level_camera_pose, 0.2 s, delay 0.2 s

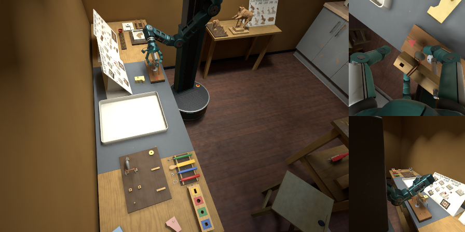R -90 907 1136, 19 92 -33, -24 37 90, 82, tips 0 -49 152, 42 25 152, -43 25 152. Base. Camera 1863, 5 82 57, 100 -6 0
R477727534519592467476537590082t500500500i500500500m500500500 B500500500

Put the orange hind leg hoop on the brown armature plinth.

R477715533515593466475537589092t500495500i505503500m496503500
